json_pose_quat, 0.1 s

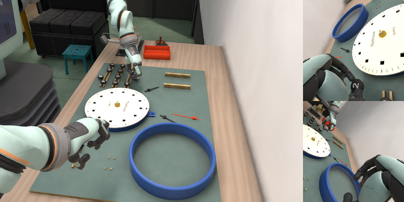R 490 -309 172, 15 27 -95, 45 84 31, 17, tips 14 18 90, 14 60 92, 5 37 62. L 479 139 64, 0 -1 -100, -66 75 -1, 10, tips 15 -23 91, 15 -53 92, 5 -37 54. Base. Camera 621 -597 520, -8 79 -60, 99 12 3
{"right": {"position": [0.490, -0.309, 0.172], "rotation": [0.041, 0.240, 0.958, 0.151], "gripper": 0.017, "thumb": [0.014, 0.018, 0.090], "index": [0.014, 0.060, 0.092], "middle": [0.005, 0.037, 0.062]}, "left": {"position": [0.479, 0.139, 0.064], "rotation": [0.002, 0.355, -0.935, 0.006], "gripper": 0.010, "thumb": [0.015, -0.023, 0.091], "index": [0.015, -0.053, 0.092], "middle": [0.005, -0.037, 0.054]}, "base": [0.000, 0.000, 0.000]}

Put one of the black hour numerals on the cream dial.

{"right": {"thumb": [0.013, 0.018, 0.090], "index": [0.013, 0.060, 0.092]}, "left": {"position": [0.481, 0.082, 0.064], "rotation": [0.000, 0.364, -0.931, 0.008], "gripper": 0.000, "thumb": [0.015, -0.033, 0.086], "index": [0.017, -0.043, 0.087], "middle": [0.005, -0.038, 0.053]}}
